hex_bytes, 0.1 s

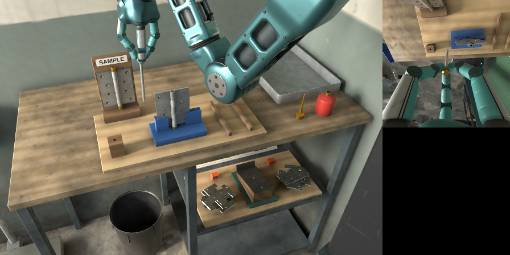R -132 399 753, -8 100 2, 95 8 -29, 8, tips 0 -12 151, 11 6 152, -11 6 152. Base. Camera 698, -1 64 77, 100 2 0

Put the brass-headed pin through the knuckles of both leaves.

8B78AE7B4800800800FFF800800800800800800800800800800800800
